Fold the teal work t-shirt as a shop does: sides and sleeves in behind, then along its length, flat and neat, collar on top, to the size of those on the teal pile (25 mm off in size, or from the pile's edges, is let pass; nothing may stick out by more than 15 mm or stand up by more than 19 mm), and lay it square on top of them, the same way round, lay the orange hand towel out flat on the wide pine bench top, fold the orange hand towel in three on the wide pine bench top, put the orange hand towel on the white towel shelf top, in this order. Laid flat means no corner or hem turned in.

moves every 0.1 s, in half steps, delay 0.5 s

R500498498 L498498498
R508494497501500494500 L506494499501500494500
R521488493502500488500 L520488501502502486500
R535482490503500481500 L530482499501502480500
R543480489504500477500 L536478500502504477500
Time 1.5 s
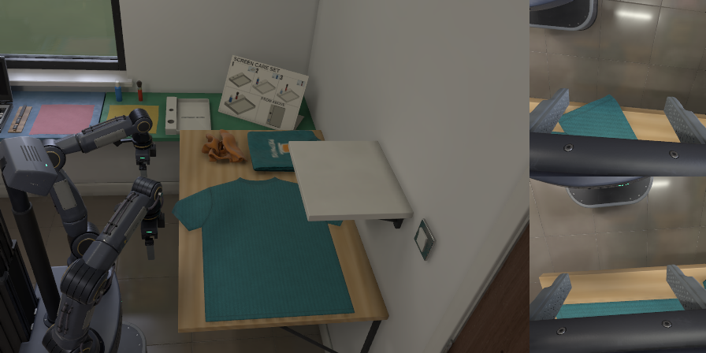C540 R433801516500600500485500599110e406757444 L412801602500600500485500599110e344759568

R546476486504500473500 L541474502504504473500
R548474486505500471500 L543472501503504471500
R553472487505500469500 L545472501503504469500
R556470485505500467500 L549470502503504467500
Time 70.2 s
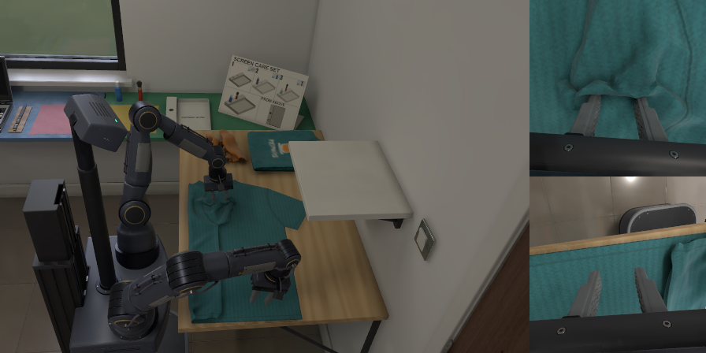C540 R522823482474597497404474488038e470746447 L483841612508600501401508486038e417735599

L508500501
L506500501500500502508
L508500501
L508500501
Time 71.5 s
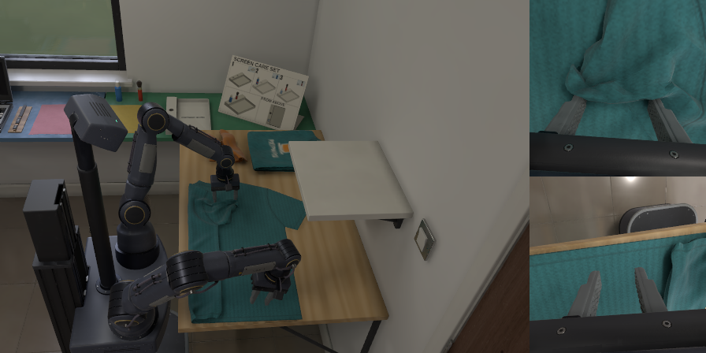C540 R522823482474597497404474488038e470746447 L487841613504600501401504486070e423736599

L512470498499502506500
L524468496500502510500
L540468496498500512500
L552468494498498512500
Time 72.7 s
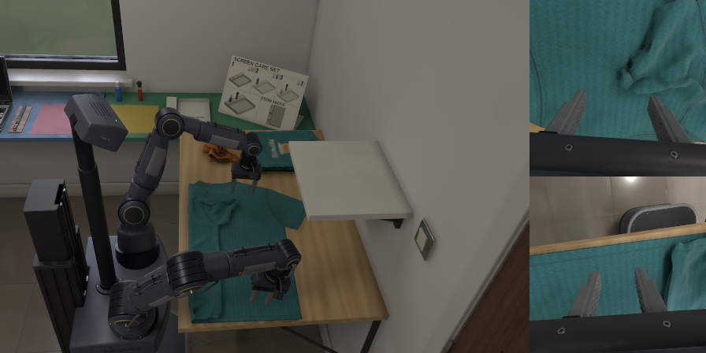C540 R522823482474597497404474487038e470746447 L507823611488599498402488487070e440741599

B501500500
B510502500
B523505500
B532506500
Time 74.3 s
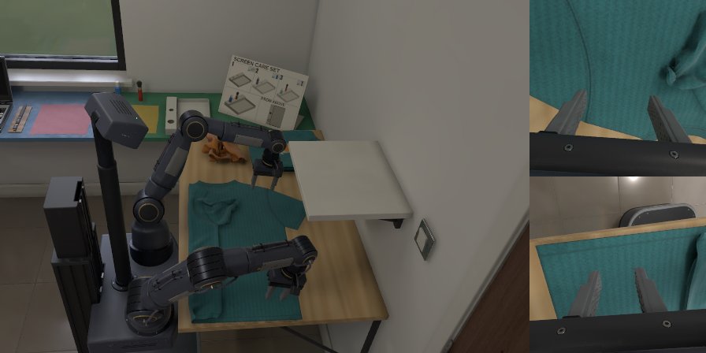C540 R534823487474597497404474487038e482746452 L523822615486599498402486487070e457743603

R522514498501500492500 L551514504501500494494
R524516500503500491500 L557514503501500492490
R526514500502500489500 L559514503500500490500
R526514500502500488500 L561516502502500489497
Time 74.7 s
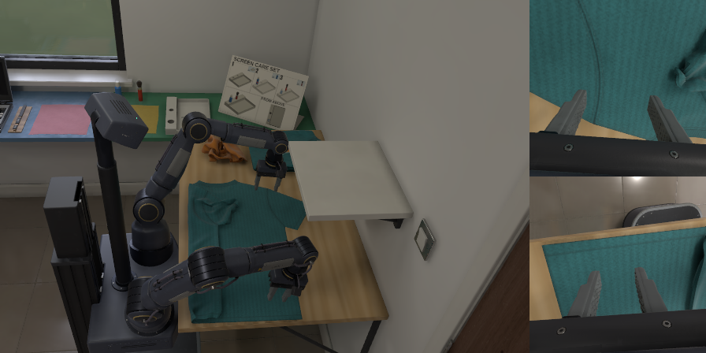C540 R537825487478597497403477487038e483746452 L530823615489599498402489487067e461746603

R526516500500500490500 L563516502503500491500
R526516500500500490497 L563516502501500492496
R526514500502500489500 L561516502501500492500
R526514500502500489500 L557514503503500491497
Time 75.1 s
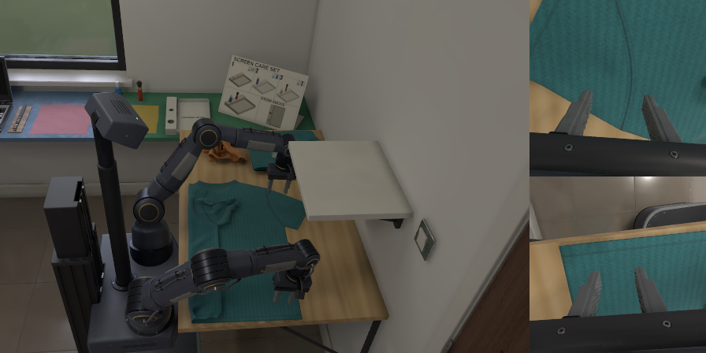C540 R542828487484599498402484487038e485748452 L542827616494600499401494486057e470752602

R524512500500500490500 L551512502503500491500
R520512501501500492500 L549512502501500492500
R516510499501500492500 L543510503501500492500
R516508497501500494500 L537510502
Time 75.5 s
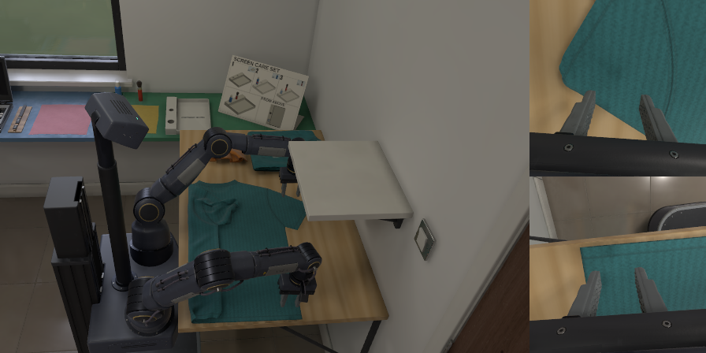C540 R548832487492600499401492487035e487749452 L556831617500600499401500486050e480761601

R508504499501500496500 L520504501
L504502501500500498497
L496498501
hold
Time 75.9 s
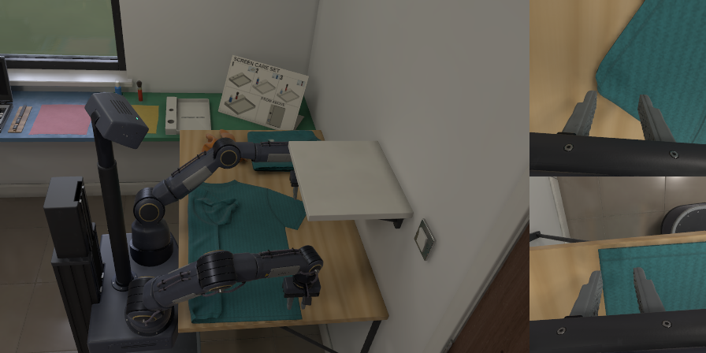C540 R554835487498600500401498487035e489750453 L568834617505600501401505486047e488771600

hold
hold
R498498500
hold
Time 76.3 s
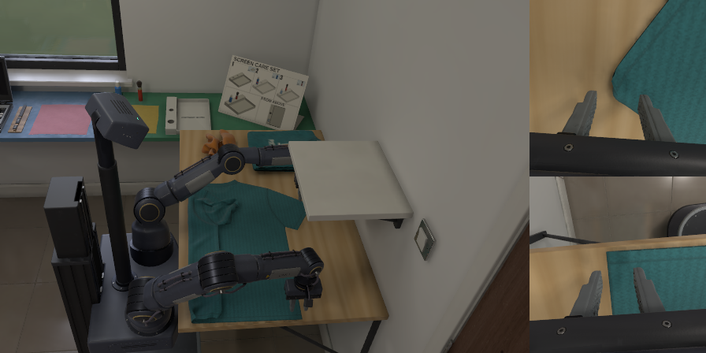C540 R555836487500600500401500487035e489750452 L570834618507600500401507486047e490774599

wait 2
R498504498 L498502498
R500508498500500502497 L498508498500500502497
R499512496 L498514498
R499514496498500502500 L498516498
R499514496499500504500 L497516496500500502500
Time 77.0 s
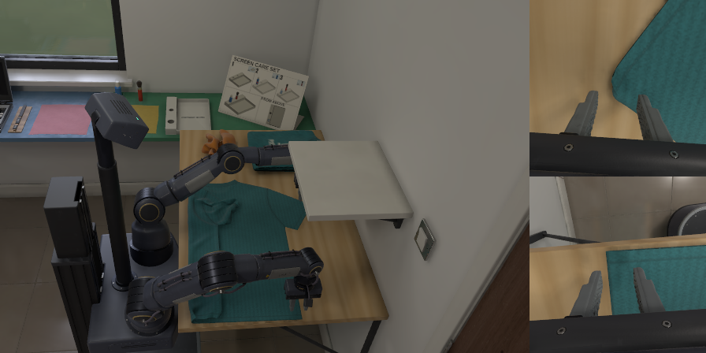C540 R555836487500600500401500487035e489750453 L570834617507600501401507486044e490774599

R499514496 L497516496500500502495
R499514494500500502500 L497518496498500502500
R499512496500500502500 L498514498
R499512496 L498514498
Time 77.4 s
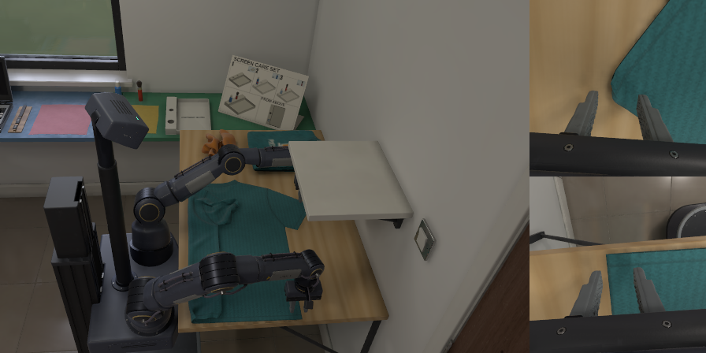C540 R555838486499600500401499487034e490751452 L570837617506600501401506486041e490775599

R499510496498500502497 L497512496500502502500
hold
R500502498 L498504498500500500497
hold
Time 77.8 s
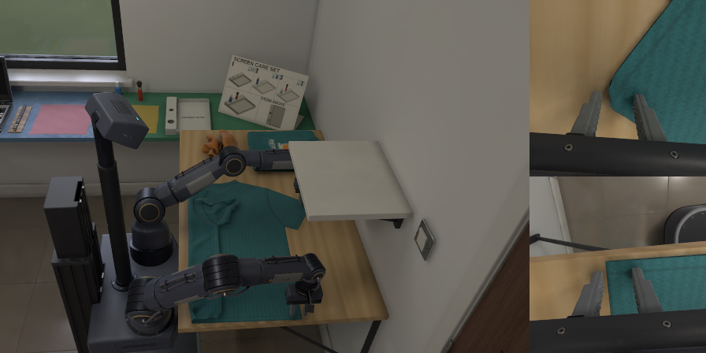C540 R555841485496600500401496487032e492753453 L570841617504600500401504486036e491776599

hold
R500502500500500500497 L498504498500500500494
R498502500
R498502500500500500495 L498502498500500500495
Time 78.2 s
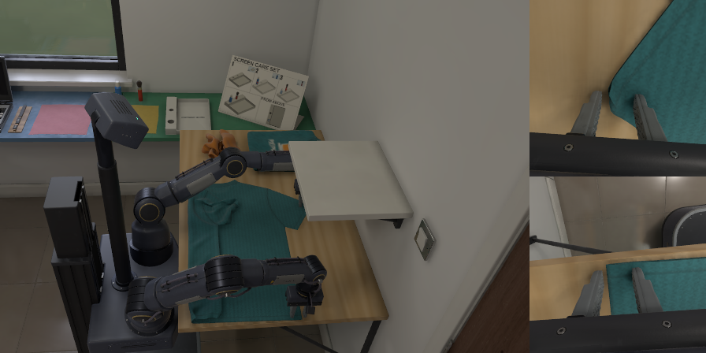C540 R555843485495600499401495487032e493754453 L570842617503600500401503487036e492778599

R496502499 L496502499
R496502499502500498497 L496502499500500498495
R494502499 L494502499
R496502499500500500495 L494502499500500500496
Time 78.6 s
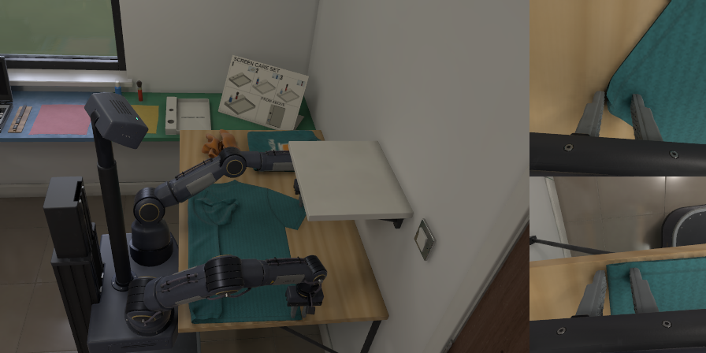C540 R555843485494600499401494487027e493754453 L570842616503600500401503487030e492778599

R494502499 L494502499
R496502499500500500497 L494502499500500500495
R494502499 L491502497
R496502499500500498494 L493502497500500500494
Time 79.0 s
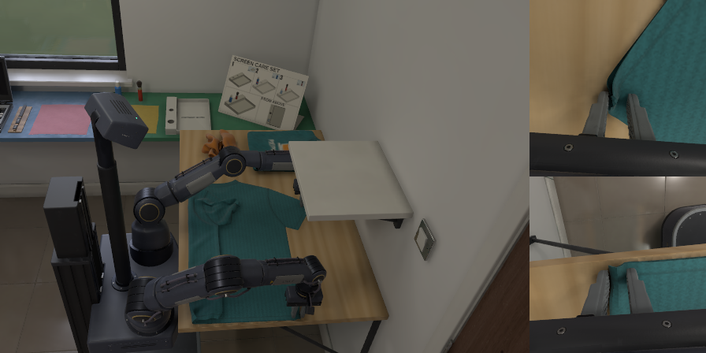C540 R555843485495600500401495487019e493754453 L569842616503600500401503487020e491777599

R494502499500500500494 L492502499500500500494
R492504499500500500500 L492502499
R491504497 L492502499
R491502497 L492502499
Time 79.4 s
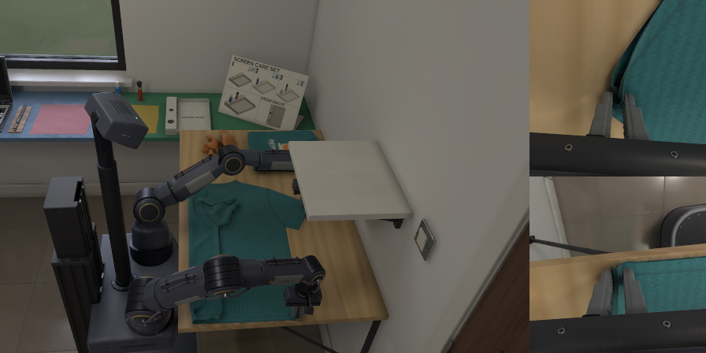C540 R554843485494600500401494487012e492754452 L568842616503600500401503487011e490775599

R494502499500500500490
L496502499
hold
hold
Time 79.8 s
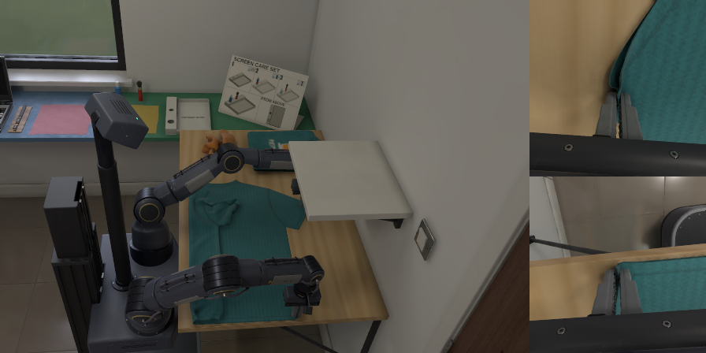C540 R553843485495600499401495487005e491753452 L567842616503600500401503487003e489773600

R496498499 L496492499
R494494499500500498500 L492482499
R492490499 L489474498500500498500
R492486499501500496500 L489468498
R494484499501500496500 L488466498
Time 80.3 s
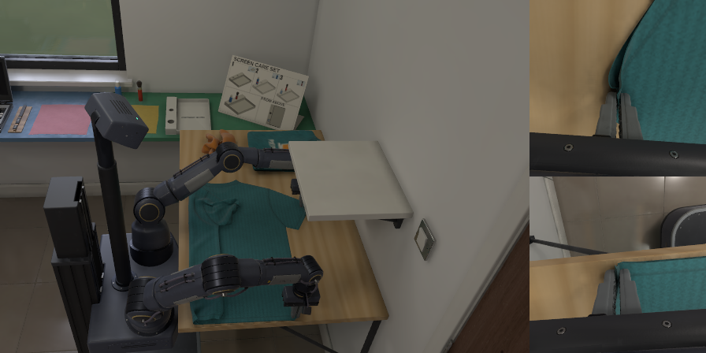C540 R553843485495600499401495487004e491753452 L567842616503600500401503487003e489773600

R492484499501500496500 L486466498502500498500
R490484500 L483464497
R489482498499500496500 L481460497
R489482498499500496500 L477460498500500498500
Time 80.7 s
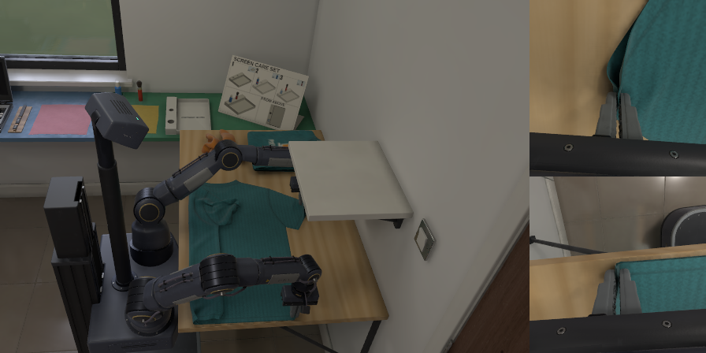C540 R552841484497600500401497487004e489751451 L565838616504600500401504487003e487769600

R488482498501500496500 L475456498
R488482498501500494500 L471452497501500496500
R486482498501500494500 L467450495501500496500
R484480499501500494500 L463450494499500496500
